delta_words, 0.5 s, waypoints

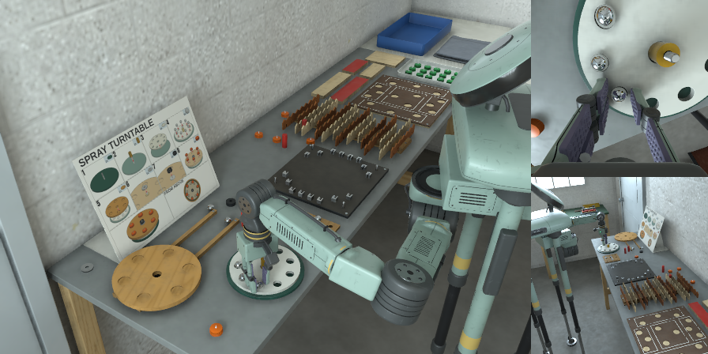R -25 954 961, 0 100 1, 89 0 46, 28. Base. Camera 992, 0 56 83, 100 1 0

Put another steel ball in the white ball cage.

R right 21 up 49 away 31 B500500500
